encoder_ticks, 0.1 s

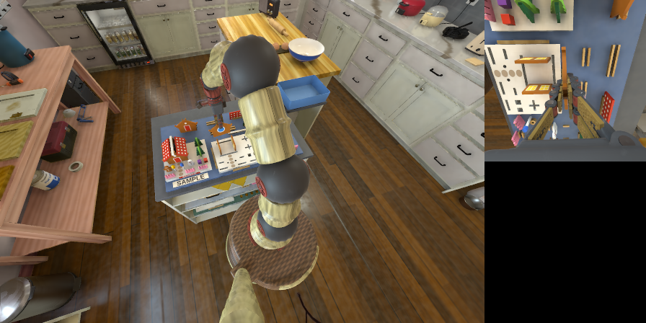R joints 13 15 25 89 -2 51 96, 602 -144 150, 0 -3 -100, 95 -31 1, 6. Torso joints 221. Base. Camera 31 149 836, 39 -31 -87, -62 -79 0
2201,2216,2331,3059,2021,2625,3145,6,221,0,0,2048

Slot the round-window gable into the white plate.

2199,2181,2350,3106,2013,2597,3170,0,221,0,0,2048
